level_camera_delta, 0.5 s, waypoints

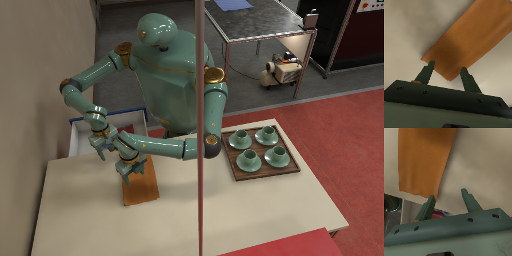R -377 884 775, 5 100 -4, -69 0 -72, 63. L -250 883 646, -5 100 5, 68 0 73, 63. Base. Camera 1774, -2 69 72, 100 2 0

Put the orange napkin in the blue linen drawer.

R517499477498464496507 L523498532503463504507 B500500500
